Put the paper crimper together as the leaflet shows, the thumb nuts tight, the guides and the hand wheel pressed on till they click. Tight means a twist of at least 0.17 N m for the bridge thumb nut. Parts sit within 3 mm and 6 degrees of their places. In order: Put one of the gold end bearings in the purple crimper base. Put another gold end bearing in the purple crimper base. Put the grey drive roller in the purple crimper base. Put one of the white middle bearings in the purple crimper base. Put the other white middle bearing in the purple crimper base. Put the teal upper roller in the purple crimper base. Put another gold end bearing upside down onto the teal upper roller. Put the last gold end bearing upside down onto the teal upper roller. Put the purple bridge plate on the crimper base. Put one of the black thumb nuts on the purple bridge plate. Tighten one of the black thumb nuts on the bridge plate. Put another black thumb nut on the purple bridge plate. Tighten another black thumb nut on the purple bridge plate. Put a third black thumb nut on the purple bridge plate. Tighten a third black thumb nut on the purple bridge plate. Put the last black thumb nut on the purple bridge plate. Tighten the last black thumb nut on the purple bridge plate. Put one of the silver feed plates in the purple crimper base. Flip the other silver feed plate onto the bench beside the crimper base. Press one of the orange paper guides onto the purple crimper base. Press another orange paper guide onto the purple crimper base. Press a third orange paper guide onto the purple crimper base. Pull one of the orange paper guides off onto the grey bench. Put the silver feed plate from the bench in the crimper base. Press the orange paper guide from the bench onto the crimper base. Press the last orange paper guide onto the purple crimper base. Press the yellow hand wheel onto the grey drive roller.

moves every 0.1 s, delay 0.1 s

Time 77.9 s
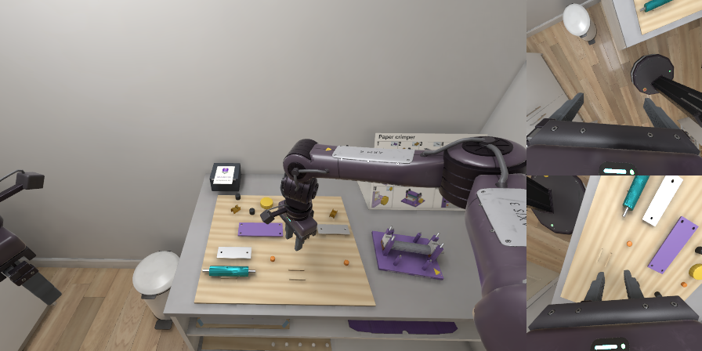C540 R519652357501600499453501588035e580557320 L404600302500600500589499455110e385513231

R444519493501519500500
R444519492501518500500
R444519492500518500503e443516502
R444519493500518501500e443515497 L501499498
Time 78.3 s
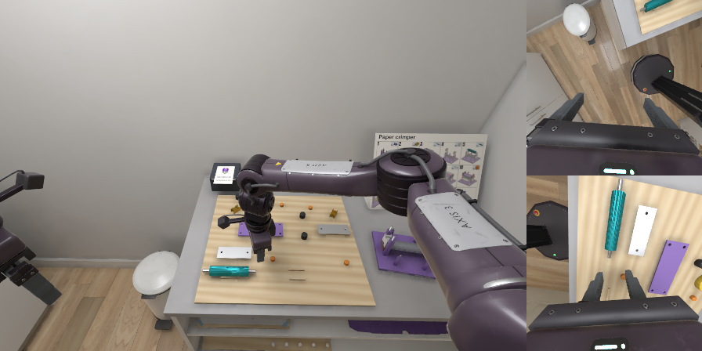C540 R493661354500600500480500598043e559565325 L404600302500600500589499455110e385513231

R451519493501516501500
R467520495501511500500
R483517497500506500500
R496508498500503501500
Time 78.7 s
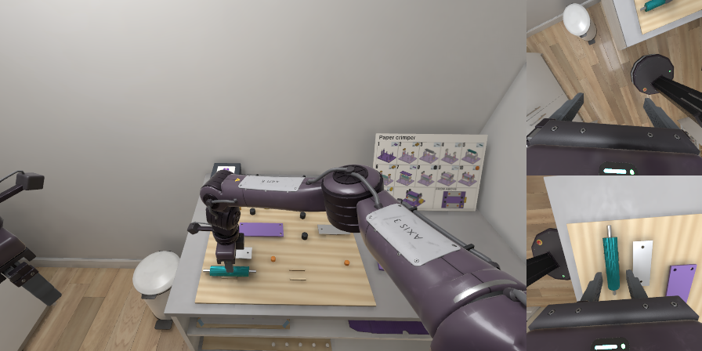C540 R475670352500600500500500600043e538572323 L404600302501600500589499455110e386513231

R502501499
hold
hold
hold
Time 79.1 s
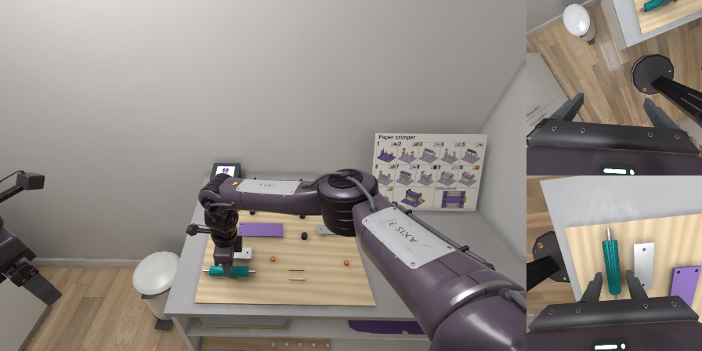C540 R474671352500600500502500600043e536573322 L404600302500600500589499455110e385513231

hold
R502500500
R503500500
hold
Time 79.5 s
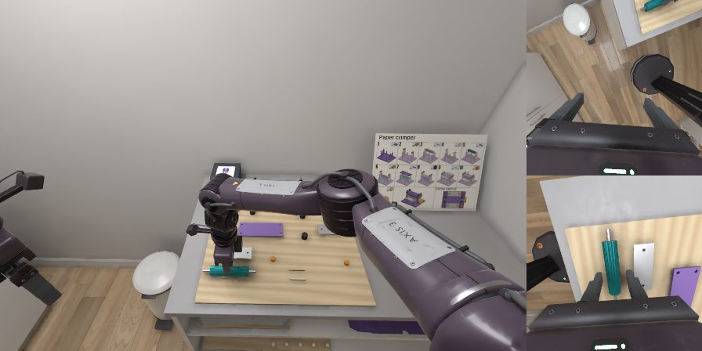C540 R474671352500600500502500600043e536573322 L404600302501600500589499455110e385513231

hold
hold
R502501498
R501508496
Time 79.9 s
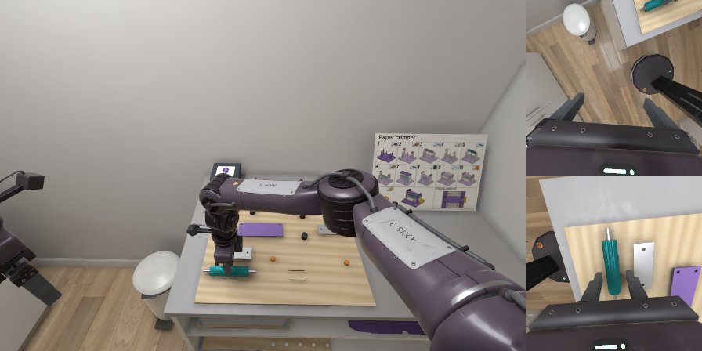C540 R474672352500600500502500600043e536573322 L404600302501600500589499455110e385513231

R501516495500499500500
R501519496
R502517498
R502510499501500500500
